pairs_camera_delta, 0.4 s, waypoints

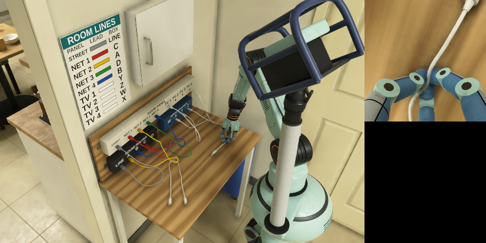R 247 106 1700, -12 83 54, -71 -45 54, 0, tips 0 -3 148, 6 6 148, -6 6 147. Base. Camera 1200, -1 -76 -64

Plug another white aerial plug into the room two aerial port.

grip=+72 thumb thumb_x=+0 thumb_y=-39 thumb_z=+0 index index_x=+33 index_y=+17 index_z=-2 middle middle_x=-33 middle_y=+16 middle_z=+0
